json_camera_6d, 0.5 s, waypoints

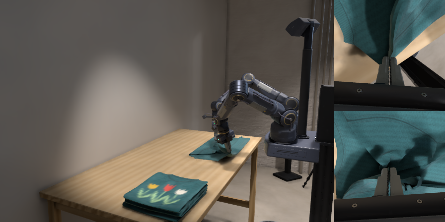R 340 188 1967, -3 100 6, 29 -5 96, 3. L 394 247 1789, 30 90 31, 82 -41 40, 2. Base. Camera 604, 0 -99 -16
{"right": {"position": [0.340, 0.188, 1.967], "rotation": [-0.956, -0.045, 0.289, 0.291, -0.046, 0.956], "gripper": 0.003}, "left": {"position": [0.394, 0.247, 1.789], "rotation": [-0.487, -0.133, 0.863, 0.820, -0.411, 0.399], "gripper": 0.002}, "base": [0.000, 0.000, 0.000]}

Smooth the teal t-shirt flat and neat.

{"right": {"position": [0.355, 0.178, 1.958], "rotation": [-0.948, -0.095, 0.303, 0.308, -0.043, 0.950], "gripper": 0.000}, "left": {"position": [0.388, 0.249, 1.789], "rotation": [-0.506, -0.135, 0.852, 0.800, -0.443, 0.405], "gripper": 0.000}, "base": [0.000, 0.000, 0.000]}
